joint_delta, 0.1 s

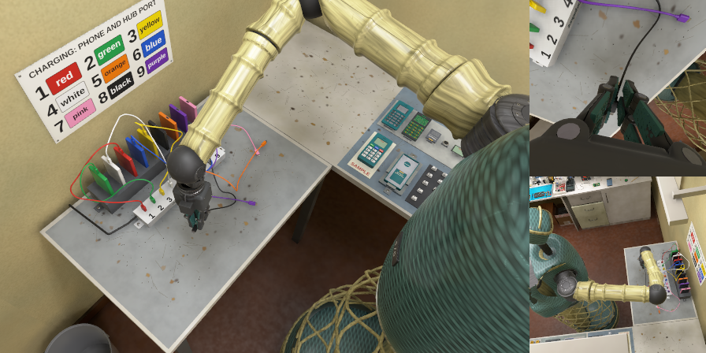R joints 92 35 61 109 -92 -62 -18, 639 -75 128, -8 5 -100, -100 -2 7, 11. Torso joints 809. Camera 382 350 1117, 11 -52 -84, -94 -32 7

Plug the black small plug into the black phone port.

R497553529471619500481495 T496
